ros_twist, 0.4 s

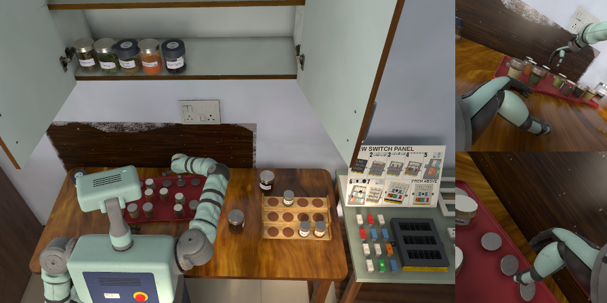R 662 -71 809, -1 1 -100, 97 24 -1, 58, tips 12 4 105, 18 74 105, 3 74 106. L 347 85 748, 24 -91 -34, -97 -26 0, 66, tips 13 0 104, 18 -78 106, 3 -78 105. Base. Camera -560 -408 2267, 68 5 -73, 4 -100 -4

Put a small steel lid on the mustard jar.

right_twist: {linear: {x: -0.003, y: 0.001, z: -0.118}, angular: {x: -0.01, y: 0.00, z: -0.52}}
right_gripper: {position: 0.058}
right_thumb: {thumb_x: 0.000, thumb_y: 0.000, thumb_z: 0.000}
right_index: {index_x: 0.000, index_y: 0.000, index_z: 0.000}
right_middle: {middle_x: 0.000, middle_y: 0.000, middle_z: 0.000}
left_twist: {linear: {x: 0.000, y: 0.001, z: 0.000}, angular: {x: 0.00, y: 0.00, z: 0.00}}
left_gripper: {position: 0.066}
left_thumb: {thumb_x: 0.000, thumb_y: 0.000, thumb_z: 0.000}
left_index: {index_x: 0.000, index_y: 0.000, index_z: 0.000}
left_middle: {middle_x: 0.000, middle_y: 0.000, middle_z: 0.000}
cmd_vel: {linear: {x: 0.000, y: 0.000}, angular: {z: 0.000}}
